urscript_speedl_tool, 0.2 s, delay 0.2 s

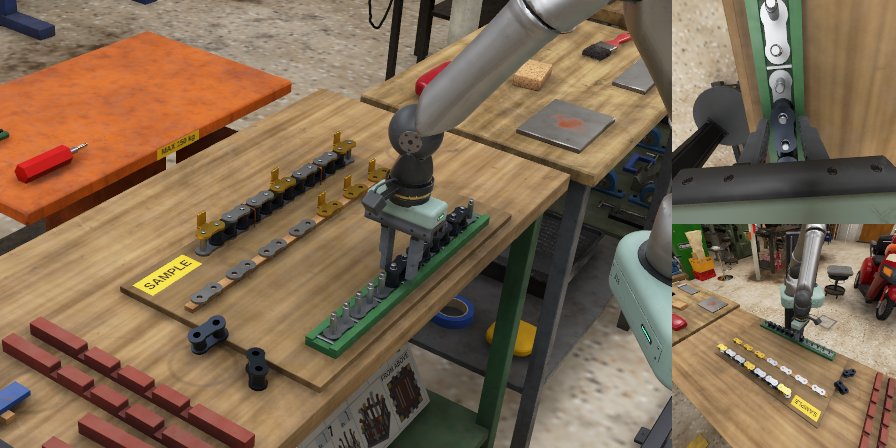R 160 835 1273, 0 100 0, -83 0 55, 34. Camera 887, 4 52 85, 100 -8 0

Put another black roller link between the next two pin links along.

speedl(in_tool([0.072, 0.031, -0.130, -0.03, 0.04, 0.07]), a=5)
rq_move(164)
